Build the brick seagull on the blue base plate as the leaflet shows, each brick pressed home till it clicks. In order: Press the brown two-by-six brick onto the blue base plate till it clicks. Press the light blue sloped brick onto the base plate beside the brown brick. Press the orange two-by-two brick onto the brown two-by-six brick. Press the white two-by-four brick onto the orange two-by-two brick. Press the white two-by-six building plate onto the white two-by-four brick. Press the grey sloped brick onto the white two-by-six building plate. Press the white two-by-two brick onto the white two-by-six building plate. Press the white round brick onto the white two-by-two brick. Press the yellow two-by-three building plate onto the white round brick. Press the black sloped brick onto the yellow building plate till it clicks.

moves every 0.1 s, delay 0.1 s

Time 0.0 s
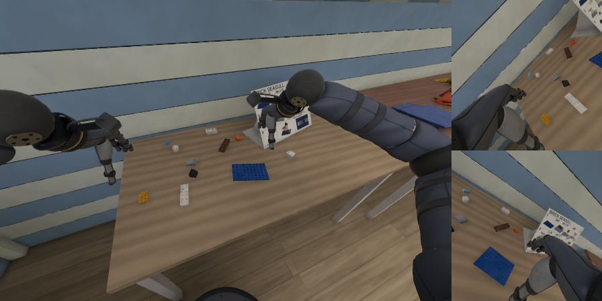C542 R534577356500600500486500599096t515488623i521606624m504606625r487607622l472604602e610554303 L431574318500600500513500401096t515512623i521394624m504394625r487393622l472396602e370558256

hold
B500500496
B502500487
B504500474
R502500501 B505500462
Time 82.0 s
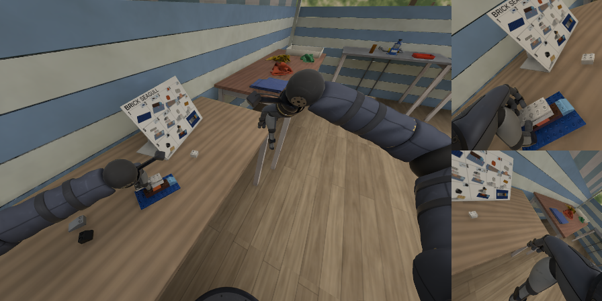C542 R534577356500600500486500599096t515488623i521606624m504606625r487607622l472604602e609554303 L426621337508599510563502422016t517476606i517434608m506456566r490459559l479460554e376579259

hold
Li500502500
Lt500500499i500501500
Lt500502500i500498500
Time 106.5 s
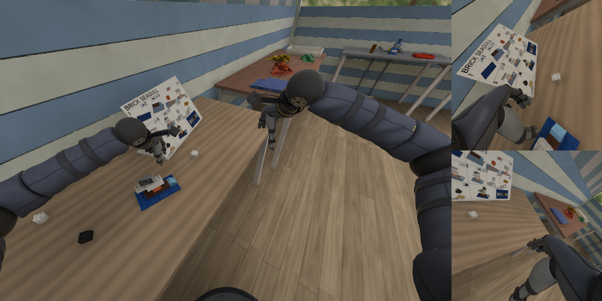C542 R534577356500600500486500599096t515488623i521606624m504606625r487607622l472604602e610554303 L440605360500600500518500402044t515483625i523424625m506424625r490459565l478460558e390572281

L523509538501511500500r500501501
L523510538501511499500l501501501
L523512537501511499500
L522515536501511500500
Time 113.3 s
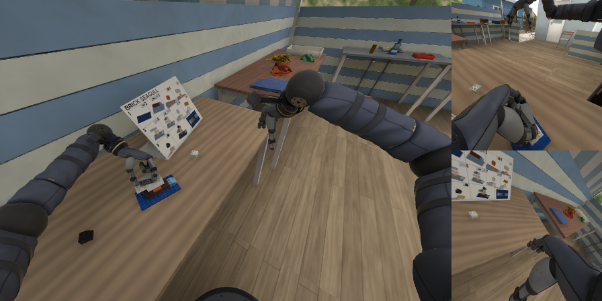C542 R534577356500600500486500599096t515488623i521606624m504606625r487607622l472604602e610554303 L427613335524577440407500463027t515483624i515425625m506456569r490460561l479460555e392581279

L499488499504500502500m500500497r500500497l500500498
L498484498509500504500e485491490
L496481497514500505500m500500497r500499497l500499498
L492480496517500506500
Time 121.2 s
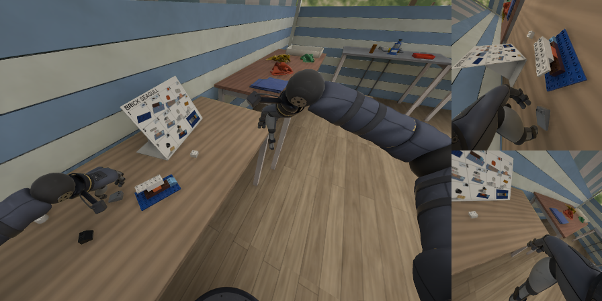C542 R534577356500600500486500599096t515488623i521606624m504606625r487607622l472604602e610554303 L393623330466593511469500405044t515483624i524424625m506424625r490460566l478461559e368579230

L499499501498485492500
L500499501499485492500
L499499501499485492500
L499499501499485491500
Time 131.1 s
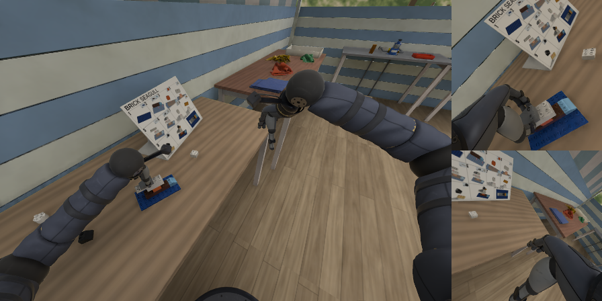C542 R534577356500600500486500599096t515488623i521606624m504606625r487607622l472604602e609554303 L427616336500600500563500422026t515475624i524435625m506434625r490457556l478459551e392601262

L500500500t500501500i500499500m500499500
L500499499t500502500i500498500m500498500
L500498499t500503500i500497500m500497500
L500494500t500503500i500496500m500496500e498495503
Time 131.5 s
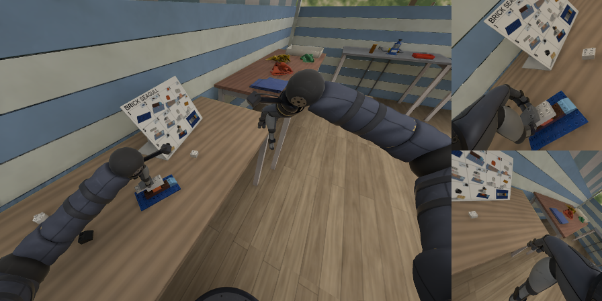C542 R534577356500600500486500599096t515488623i521606624m504606625r487607622l472604602e610554303 L427616335500600500563500422031t515478624i524432625m506432625r490457556l478459551e392601262

L501489501t500506500i500493500m500493500r500502503l500501502
L503483504500505500500t500504500i500494500m500494500r500503504l500502505
L506478510500510500500i500496500m500496500r500500505l500501504
L512481521500512500500i500498500r500500503
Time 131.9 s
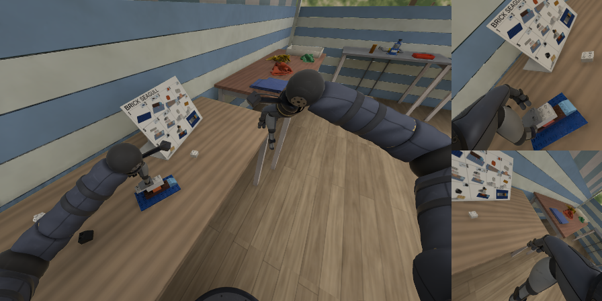C542 R534577356500600500486500599096t515488623i521606624m504606625r487607622l472604602e610554303 L428609338500600500557500418043t515483624i524425625m506425625r490459560l478460555e392598266

L519487532500514500500r500500502l501500502
L523493538500515500500r500500502
L523498539500515500500r500500502
L523502538500515500500r500500502l500500502
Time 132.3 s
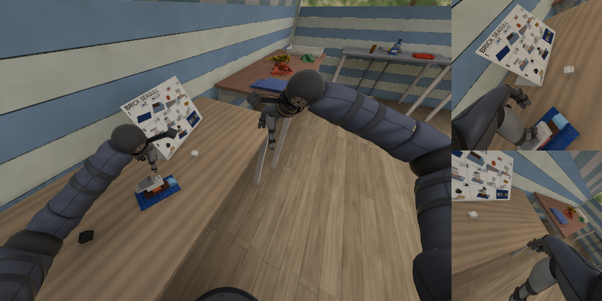C542 R534577356500600500486500599096t515488623i521606624m504606625r487607622l472604602e610554303 L436605351500600499540499409044t515483624i524424625m506424625r490459563l479460557e399594277

L523505538501514500500r500500502
L523507538501514500500r500500502
L522508538501515500500l501500501
L522511538501515500500r500501501
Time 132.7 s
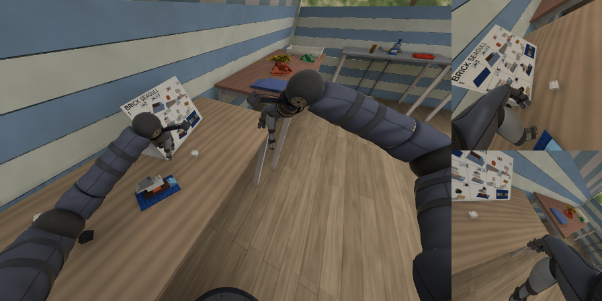C542 R534577356500600500486500599096t515488623i521606624m504606625r487607622l472604602e610554303 L446607368500600499519499402044t515483624i524424625m506424625r490459565l478460559e408591286

L522513538501514499500r500501501
L522515536501514499500
L521518534501515500500
L517521528501515500500
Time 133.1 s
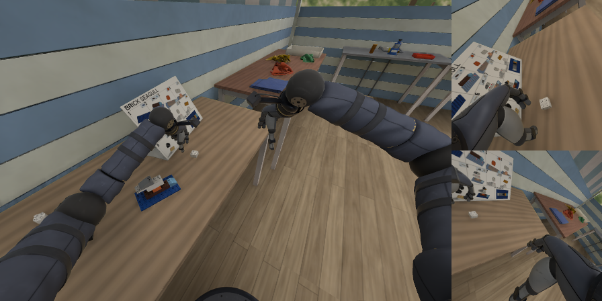C542 R534577356500600500486500599096t515488623i521606624m504606625r487607622l472604602e610554303 L455613385500600499497499400044t515483624i524424625m506424625r490460566l479460559e419587294

L512522521501514500500
L506518512501511500500
L502513504501508500500
L500508501
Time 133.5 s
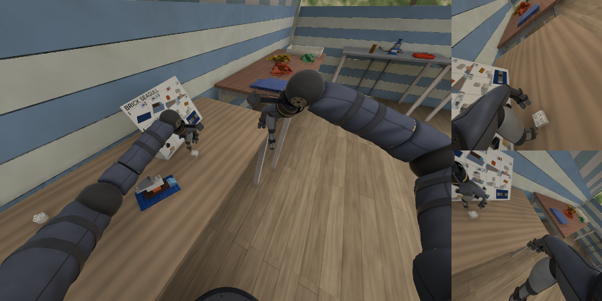C542 R534577356500600500486500599096t515488623i521606624m504606625r487607622l472604602e609554303 L459621393499600500478499402044t515483624i524424625m506424625r490460566l479460559e424585296

hold
hold
hold
L500506499
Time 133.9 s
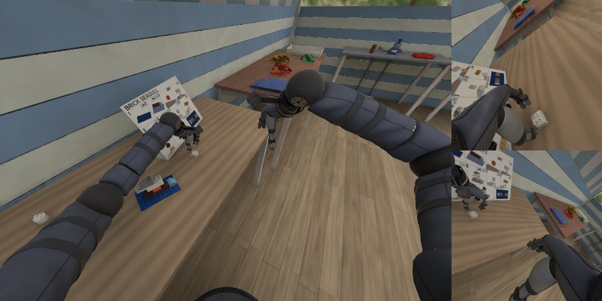C542 R534577356500600500486500599096t515488623i521606624m504606625r487607622l472604602e610554303 L459622393500600500476500403044t515483624i524424625m506424625r490460566l479460559e424586296

L500512499
L500516500
L500517500
L500516500
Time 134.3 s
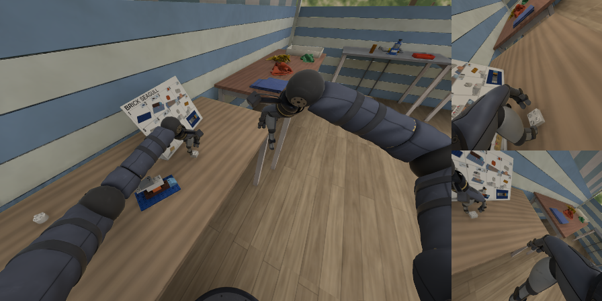C542 R534577356500600500486500599096t515488623i521606624m504606625r487607622l472604602e610554303 L460629393500600500476500403044t515483624i524424625m506424625r490460566l479460559e425588295

L500512500t500496500i500504500m500504500
L499507500m500505500
L500504500t500496500i500504500m500505500
L500502500t500496500i500504500m500505500
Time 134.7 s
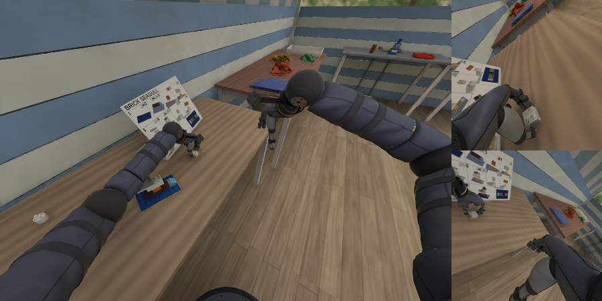C542 R534577356500600500486500599096t515488623i521606624m504606625r487607622l472604602e610554303 L460632393500600500476500403035t515479624i524428625m506429625r490460566l479460559e426590294

L500501499i500504500m500505500
Lt500497500i500504500m500505500
Lt500497500i500504500m500505500
Lt500501500i500504500m500499500
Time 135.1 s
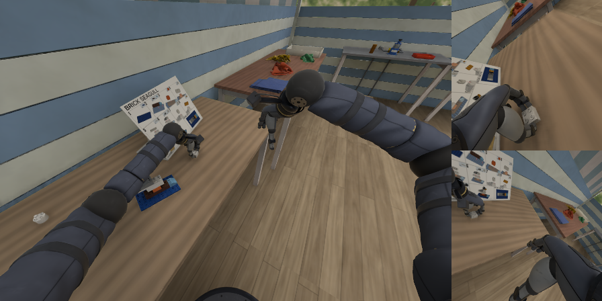C542 R534577356500600500486500599096t515488623i521606624m504606625r487607622l472604602e610554303 L459633393500600500476500403030t515477624i524432625m506433626r490460566l479460559e426590294

Li500499500m500501499
Lt501495500i500501500m500503499r500500499
L500496500500495500500t501488498i499503499m500506498r500500497l500500498
L500491500500490499500t501486497i499506498m500507498e497497501
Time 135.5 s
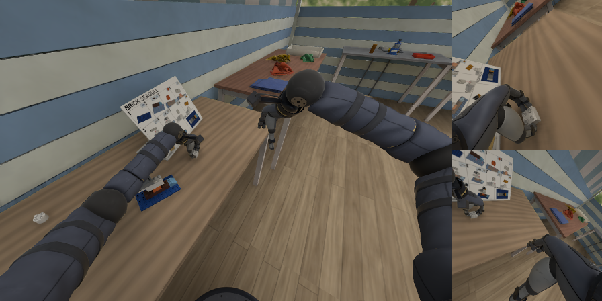C542 R534577356500600500486500599096t515488623i521606624m504606625r487607622l472604602e610554303 L459632393500600500479500402028t515477624i524433625m506434625r490460565l479460559e426590294

L499484498500488499500r500500497l501500497
L496478494500487500500i499507499m499508498r500500497
L492473484500486500500r500500497l501500498
L487470475500486500500r500500497l500500498
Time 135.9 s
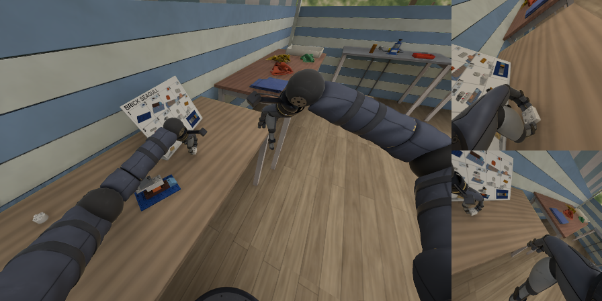C542 R534577356500600500486500599096t515488623i521606624m504606625r487607622l472604602e609554303 L458623389500600500499500400027t515476624i523434625m506435625r490460561l479460556e422589293

L483472469500486500500
L482477465499486500500t500487497i500505498r500499497l500500498
L481480463499487500500
L481482462499487500500r500499498l500499498
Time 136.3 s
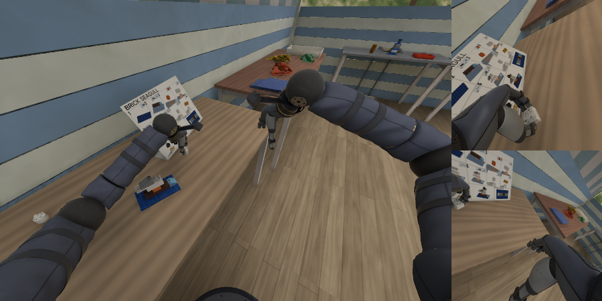C542 R534577356500600500486500599096t515488623i521606624m504606625r487607622l472604602e610554303 L450612374500600501520501402027t515476624i524434625m506435626r490459558l479460553e412592287

L480484462499486500500
L480486461499486500500
L480489460499486500500r499499499l500499499e481502485
L480493460499486500500
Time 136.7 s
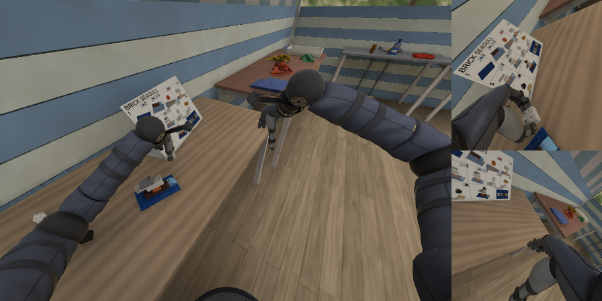C542 R534577356500600500486500599096t515488623i521606624m504606625r487607622l472604602e610554303 L442606357500600501540501408027t515476624i524434625m506435626r490459557l478459552e403594280

L480500462498487500500
L482506466498487500500m500507497r500498499
L487513476499489501500
L493518487499493501500
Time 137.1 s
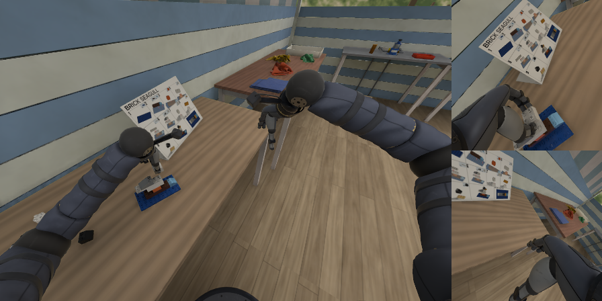C542 R534577356500600500486500599096t515488623i521606624m504606625r487607622l472604602e610554303 L435608343500600501557501418027t515476624i524434625m506435625r490457556l478458551e398598272

L498515495499496500500
L500509499
L500505500499500500500
hold
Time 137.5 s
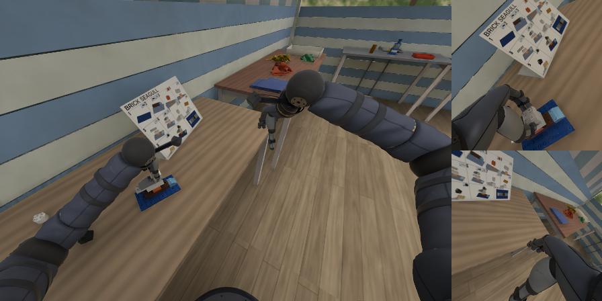C542 R534577356500600500486500599096t515488623i521606624m504606625r487607622l472604602e610554303 L434613342500600500560500420027t515476624i524434625m506435625r490457556l478458551e398600270

hold
hold
L499500498
L498501497
L498502498
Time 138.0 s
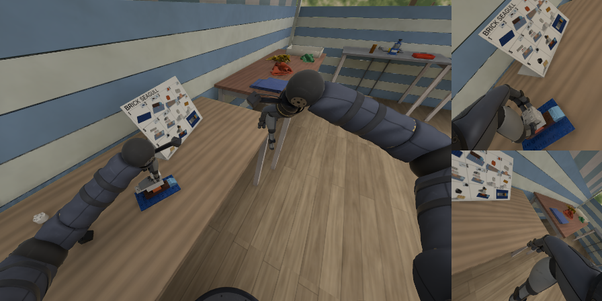C542 R534577356500600500486500599096t515488623i521606624m504606625r487607622l472604602e610554303 L434613341500600500560500420027t515476624i524434625m506435625r490457556l478458551e397600270

L499503499
L500504500
L500504500
hold
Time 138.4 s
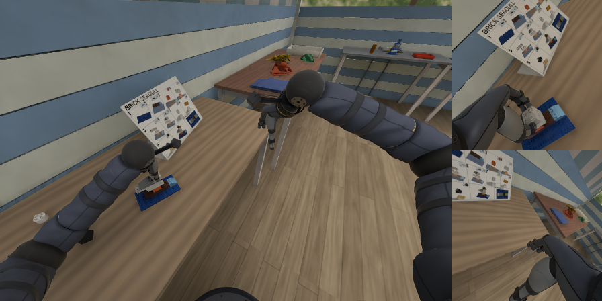C542 R534577356500600500486500599096t515488623i521606624m504606625r487607622l472604602e610554303 L434614341500600500560500420027t515476624i524434625m506435625r490457556l478458551e397601269

hold
L500503499t500483496i499506499m500509497
L500505499t502474492i499511497m500513494r500500501
L499507500500501500500t502469490i498514496m499516493
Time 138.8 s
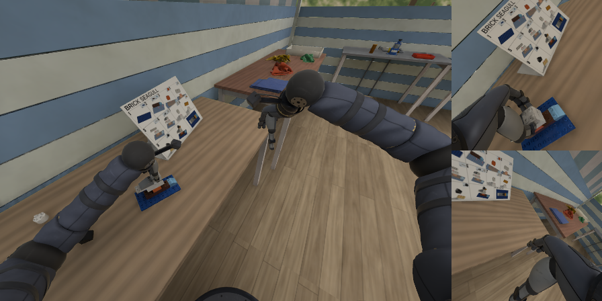C542 R534577356500600500486500599096t515488623i521606624m504606625r487607622l472604602e609554303 L433615341500600500560500420026t515476624i524434625m507435625r490457556l478458551e397601269

L499509500
L499510499r500500499
L499511499t503469489
L498513499
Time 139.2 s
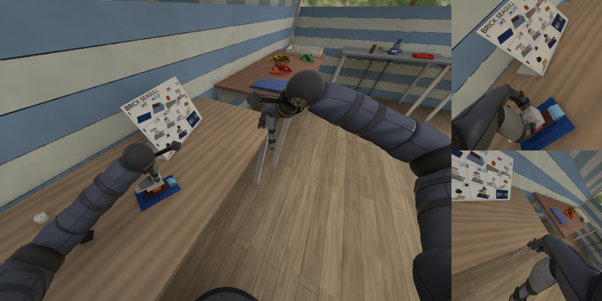C542 R534577356500600500486500599096t515488623i521606624m504606625r487607622l472604602e609554304 L433616341500600501559501419026t515475624i523435625m506435624r490457556l478458551e396602268

L498515499
L498516499
hold
hold
L499511499
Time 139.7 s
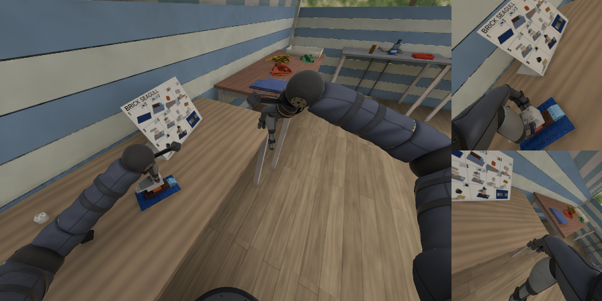C542 R534577356500600500486500599096t515488623i521606624m504606625r487607622l472604602e609554304 L433616342500600502559501419025t515475624i523435625m506435624r490457556l478458551e396602268

L499507499
L499504500
L500501500t502477493i499511497m500511496
L500500500t501492498i500504499m500504499
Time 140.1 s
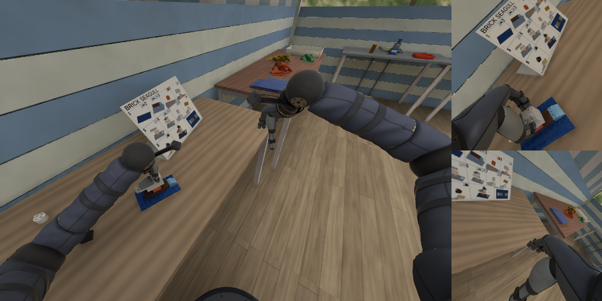C542 R534577356500600500486500599096t515488623i521606624m504606625r487607622l472604602e609554303 L434615341500600500559500419026t515476624i523434625m506435625r490457556l478458551e397601268

L499500500t500501500i500499500m500499500
L500499500t500502500i500498500m500498500
L500498499t500502500i500497500m500497500
L500494500t500503500i500496500m500496500
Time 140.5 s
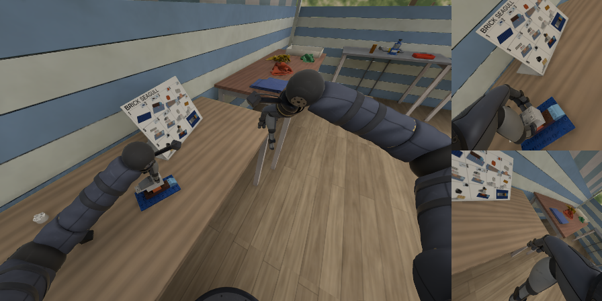C542 R534577356500600500486500599096t515488623i521606624m504606625r487607622l472604602e610554303 L434615341500600500559500419031t515478624i524432625m506432625r490457556l478458551e397601268

L499489500t500506500i500493500m500492500r500502503l500501501
L495483498t500504500i500493500r500503504l501502505e495491504
L488480495m500495500r500501505l500501504e489489501
L474482492r500501503l500501503
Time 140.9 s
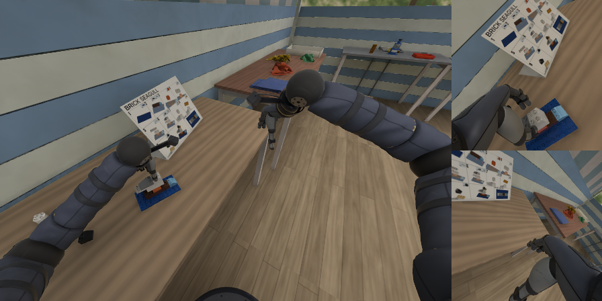C542 R534577356500600500486500599096t515488623i521606624m504606625r487607622l472604602e609554303 L431608340500600500559500419043t515483624i524424625m506425625r490459560l478460555e395598269

L461487488r500500502l500500502
L452493484r500500502
L449496483r500500502l501500502
L448499483r500500502
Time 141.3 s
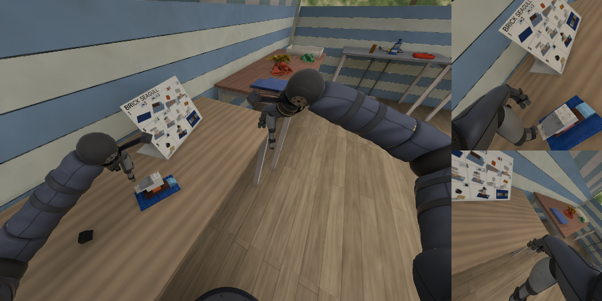C542 R534577356500600500486500599096t515488623i521606624m504606625r487607622l472604602e610554303 L412604333500600500559500419044t515483624i524424625m506424625r490459563l478460557e383594256

L448501483r500500502l500500502
L448503483500501500500r500500502l500500502e473478453
L448505483r500500502
L448506483
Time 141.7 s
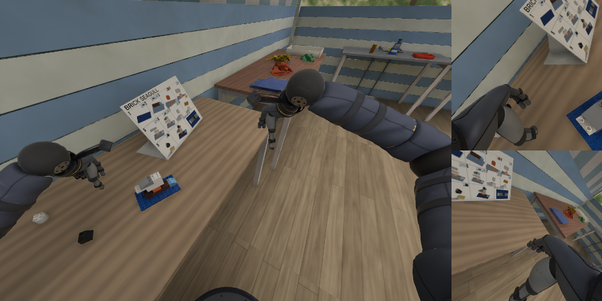C542 R534577356500600500486500599096t515488623i521606624m504606625r487607622l472604602e610554303 L389606325500600500558500419044t515483624i524424625m506424625r490459565l478461559e371585236

L448507483
L449507483
L450508484e496487468
L450510484e504509475
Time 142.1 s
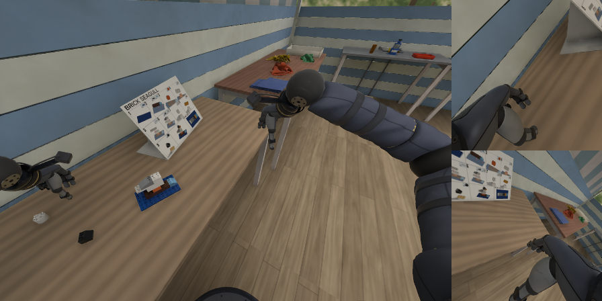C542 R534577356500600500486500599096t515488623i521606624m504606625r487607622l472604602e610554303 L366608318500600500558500419044t515483624i524424625m506424625r490459566l478461560e367574219

L449513483e506515480
L451514484500500501500
L455516485
L464518488
